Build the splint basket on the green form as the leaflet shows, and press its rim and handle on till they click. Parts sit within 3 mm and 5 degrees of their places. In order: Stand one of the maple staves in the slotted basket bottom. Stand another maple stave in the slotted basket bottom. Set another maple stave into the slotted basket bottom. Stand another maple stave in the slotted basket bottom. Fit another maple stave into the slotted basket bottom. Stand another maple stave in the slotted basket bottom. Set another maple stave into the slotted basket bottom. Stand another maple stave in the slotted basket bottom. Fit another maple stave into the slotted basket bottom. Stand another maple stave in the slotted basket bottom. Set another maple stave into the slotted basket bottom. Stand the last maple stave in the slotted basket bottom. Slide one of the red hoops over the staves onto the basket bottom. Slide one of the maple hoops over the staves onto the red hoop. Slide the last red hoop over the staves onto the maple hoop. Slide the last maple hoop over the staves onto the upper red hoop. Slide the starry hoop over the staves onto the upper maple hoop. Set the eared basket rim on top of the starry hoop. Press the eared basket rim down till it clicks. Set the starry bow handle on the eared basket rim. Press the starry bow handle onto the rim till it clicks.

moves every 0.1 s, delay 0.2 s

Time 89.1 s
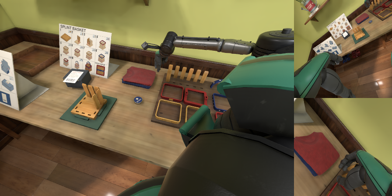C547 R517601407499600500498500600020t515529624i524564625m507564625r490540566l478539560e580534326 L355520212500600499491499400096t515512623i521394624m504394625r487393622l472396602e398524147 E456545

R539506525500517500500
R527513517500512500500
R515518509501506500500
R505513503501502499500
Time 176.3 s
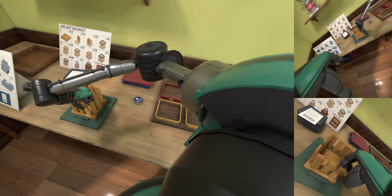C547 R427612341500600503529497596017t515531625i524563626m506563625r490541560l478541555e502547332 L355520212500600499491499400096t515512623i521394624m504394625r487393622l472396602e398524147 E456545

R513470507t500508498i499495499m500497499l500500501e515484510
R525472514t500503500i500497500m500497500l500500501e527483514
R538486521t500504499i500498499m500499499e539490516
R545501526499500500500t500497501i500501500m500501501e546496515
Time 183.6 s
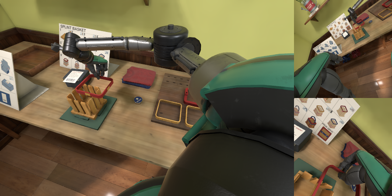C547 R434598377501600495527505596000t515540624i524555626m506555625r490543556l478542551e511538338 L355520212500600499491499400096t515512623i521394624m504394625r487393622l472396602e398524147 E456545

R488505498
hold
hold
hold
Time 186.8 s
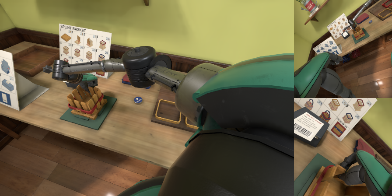C547 R422619373502600498529501596001t516539625i524555626m507555625r490543556l478542551e494549327 L355520212500600499491499400096t515512623i521394624m504394625r487393622l472396602e398524147 E456545

Rt500498500i500502500m500503500
Rt500495499i500506499m500506500r500499501l500499501
Rt499494499i500505500m500504500r500499502
Rt499497499r500498506l500499504
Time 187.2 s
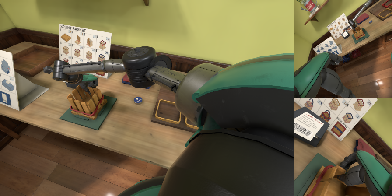C547 R422619373502600498529501596006t516536625i524557626m507557625r490543556l478542551e494549327 L355520212500600499491499400096t515512623i521394624m504394625r487393622l472396602e398524147 E456545

Ri500501500r500499504l501499504
R500498500t500498500i500502500m500503500r500497505l501499506
R500490500i500503500r500499507
R500479499r500500507l500499504
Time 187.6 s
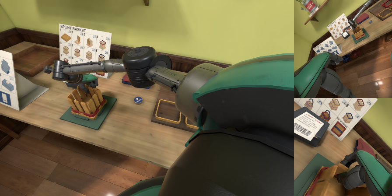C547 R422619373502600498529501596015t515532624i524562626m507561625r490541560l478540554e494549327 L355520212500600499491499400096t515512623i521394624m504394625r487393622l472396602e398524147 E456545

R500464499i500501500r500500503l500500502e505480508
R502454500t500503500i500497500m500497500l500500501e508475510
R514456500i500498499m500498499r500500498
R528468499t501508498i499496499m499496499r500500497l500500498
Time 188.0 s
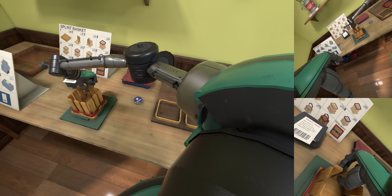C547 R422611373502600498529501596019t515530624i524564626m507564625r490540567l478539559e495545329 L355520212500600499491499400096t515512623i521394624m504394625r487393622l472396602e398524147 E456545

R542487499500500500500t500501500i500499500m499500500r500501499l501500500
R550503499t500504499i500497500m500498500r500500499l501500500
R555511498t499497501i500500501m500500501r500500501l500500501e554500516
R556511498t500502500i500499500m500499500e555499511
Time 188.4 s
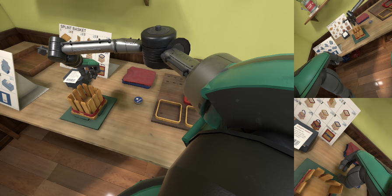C547 R432597372502600499528500596010t516535623i523561625m506561624r490540565l479539558e508538337 L355520212500600499491499400096t515512623i521394624m504394625r487393622l472396602e398524147 E456545

R555512498500500500500t500497501i500501500m500501500e555501506
R555511498e554500502
R555512498e554501498
R555512498499500500500e554501494
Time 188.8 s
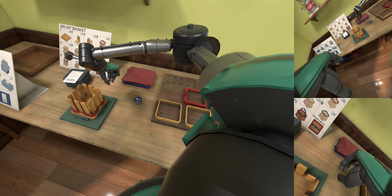C547 R454602372501600500528500596010t515535624i524560625m506560625r490540566l478539559e531538342 L355520212500600499491499400096t515512623i521394624m504394625r487393622l472396602e398524147 E456545

R555511498e553499490
R555512498500500500500e550498487
R554511498
R554511498
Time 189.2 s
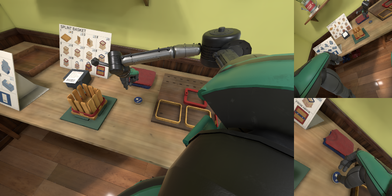C547 R477607371501600499528500596013t515533624i524561625m506561625r490540566l478539559e553538339 L355520212500600499491499400096t515512623i521394624m504394625r487393622l472396602e398524147 E456545

R555510498500500500500
R555511498
R555511498
R554511498
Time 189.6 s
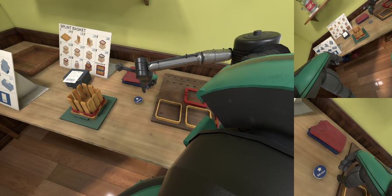C547 R500611370500600500528500596013t515533624i524561625m506561625r490540566l478539559e574537331 L355520212500600499491499400096t515512623i521394624m504394625r487393622l472396602e398524147 E456545

R551513498500499500500
R546515498
R532519499
R517520500
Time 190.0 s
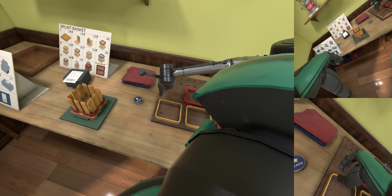C547 R522616370500600500527500596013t515533624i524561625m506561625r490540566l478539559e590534317 L355520212500600499491499400096t515512623i521394624m504394625r487393622l472396602e398524147 E456545

R506513501
R501505500
hold
hold
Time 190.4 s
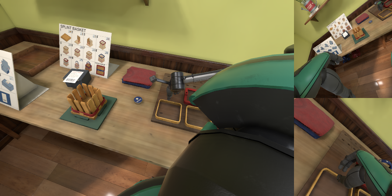C547 R532623369500600500527500596013t515533624i524561625m506561625r490540566l478539559e593533313 L355520212500600499491499400096t515512623i521394624m504394625r487393622l472396602e398524147 E456545

hold
R500500500
R499505500500500501500
R499513499500499501500
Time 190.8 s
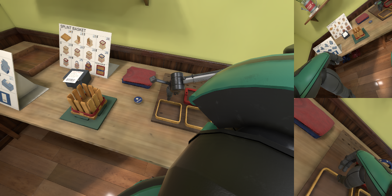C547 R531623369500600500527500596013t515533624i524561625m506561625r490540566l478539559e593533314 L355520212500600499491499400096t515512623i521394624m504394625r487393622l472396602e398524147 E456545

R499518498
R500520499
R500516499
R500508500
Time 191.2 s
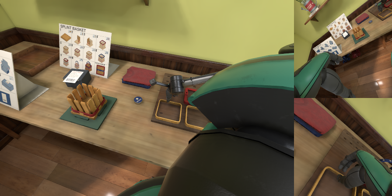C547 R531628369499600500526500597013t515533624i524561625m506561625r490540566l478539559e591534315 L355520212500600499491499400096t515512623i521394624m504394625r487393622l472396602e398524147 E456545

hold
hold
Rt500505500i500495500m500496500
R500500500
Rt500505500i500495500m500496500
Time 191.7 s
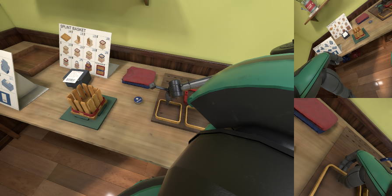C547 R531632369499600500526500596013t515533624i524561625m506561625r490540566l478539559e590535317 L355520212500600499491499400096t515512623i521394624m504394625r487393622l472396602e398524147 E456545

Rt500505500i500495500m500496500
Rt500505500i500495500m500496500
Rt500499500i500500499m500496501
Rt500505498i499497499m500499499
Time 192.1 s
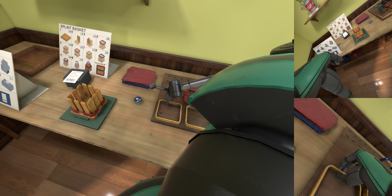C547 R531632369499600500526500596003t515538625i524556626m506556625r490540566l478539559e590535317 L355520212500600499491499400096t515512623i521394624m504394625r487393622l472396602e398524147 E456545

Rt501511496i499495498m500498498r500501498l501500498
Rt501517494i498493498m500496497r500500497
Ri498493497m499494497l501500497
Ri498492497r500500497
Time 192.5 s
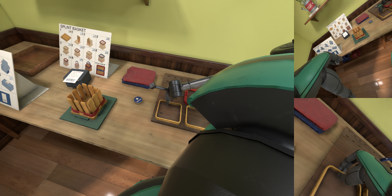C547 R531632369499600500526500596002t515538625i524554626m506555625r490540565l479539559e590535317 L355520212500600499491499400096t515512623i521394624m504394625r487393622l472396602e398524147 E456545

Rt502514495r500500497l500500498
Rr500500497l500500498
hold
Rr500500497l500501498
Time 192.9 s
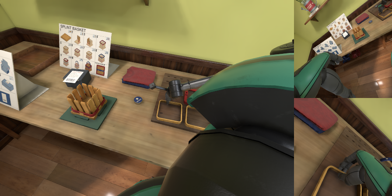C547 R531632369499600500526500596000t515539624i524554626m506555625r491540562l479539556e590535317 L355520212500600499491499400096t515512623i521394624m504394625r487393622l472396602e398524147 E456545

R500494500
R500485500r499501498l500501498
R498472500
R495460500e512497486
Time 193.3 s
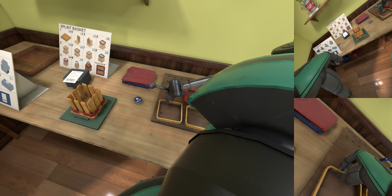C547 R531631369499600500526500596000t515539624i524554626m506555625r491540558l479540553e590534317 L355520212500600499491499400096t515512623i521394624m504394625r487393622l472396602e398524147 E456545

R483457500m500493497r500501499l500501499
R466465501
R452476503499500499500
R446483504r500501499
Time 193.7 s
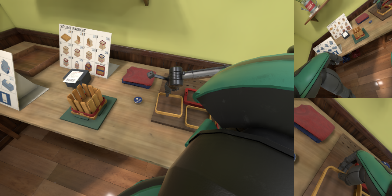C547 R526615369499600501526500596000t515539624i524554625m506555625r490541557l478541552e593533313 L355520212500600499491499400096t515512623i521394624m504394625r487393622l472396602e397524148 E456545

R444486504
R445486503
R445486502
R446486502
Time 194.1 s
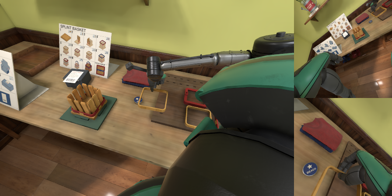C547 R504608370500600500526500596000t515539624i524554625m506555625r490542556l478542551e581536326 L355520212500600499491499400096t515512623i521394624m504394625r487393622l472396602e398524147 E456545

R445486503e448498523
R445486503500501499500e448498519
R445486503e446497515
R446489502
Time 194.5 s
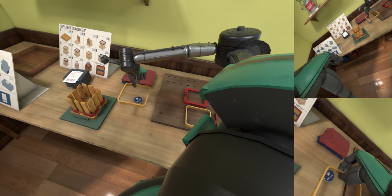C547 R481602371501600499527500596000t515539624i524554625m506555625r490542556l478542551e561537337 L355520212500600499491499400096t515512623i521394624m504394625r487393622l472396602e398523147 E456545

R445490503
R445493502
R444496502
R444499503
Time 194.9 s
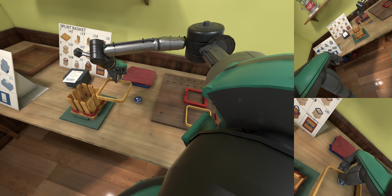C547 R458597372502600499527500596000t515539624i524554625m506555625r490542556l478542551e538536342 L355520212500600499491499400096t515512623i521394624m504394625r487393622l472396602e398523147 E456545

R445501503
R446502503e444502482
R454503502e451501481
R467505502
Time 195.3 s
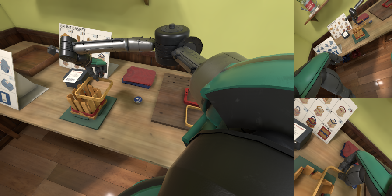C547 R435597373502600499527501596000t515539624i524554625m506555625r490542556l478542551e515538339 L355520212500600499491499400096t515512623i521394624m504394625r487393622l472396602e398523147 E456545

R482507502
R493503502
hold
hold
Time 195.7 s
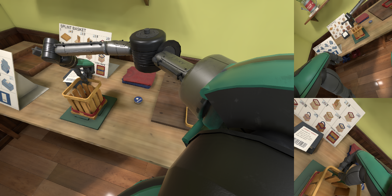C547 R422599374502600499527501596000t515539624i524554625m506555625r490542556l478542551e499539332 L355520212500600499491499400096t515512623i521394624m504394625r487393622l472396602e398524147 E456545

hold
hold
R500501500
R501503500500501501500
R501504501500502502500
